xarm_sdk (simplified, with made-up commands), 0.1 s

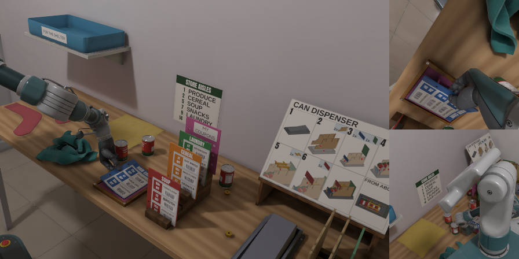R 494 -375 38, 19 -87 -45, -9 44 -89, 0, tips 15 38 124, 24 51 126, 6 51 125, -10 43 56, -22 41 51. Base. Camera -95 -1371 861, 63 62 -47, 74 -67 10
arm.set_servo_cartesian([494.0, -375.4, 38.2, -116.8, 0.5, -168.1])
arm.set_gripper_position(0)
arm.move_thumb(15.4, 37.6, 124.1)
arm.move_index(23.8, 51.1, 125.8)
arm.move_middle(6.0, 51.4, 125.1)
arm.move_ring(-10.1, 42.6, 55.9)
arm.move_little(-21.9, 41.4, 51.2)
base.move(0.0, 0.0, 0.0)

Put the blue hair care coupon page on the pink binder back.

arm.set_servo_cartesian([493.4, -376.5, 36.1, -116.8, 0.4, -168.1])
arm.set_gripper_position(1)
arm.move_thumb(17.0, 51.6, 118.7)
arm.move_index(21.7, 43.3, 122.7)
arm.move_middle(5.5, 45.5, 122.1)
arm.move_ring(-10.6, 42.1, 56.3)
arm.move_little(-21.2, 40.6, 52.1)
base.move(0.0, 0.1, 0.0)
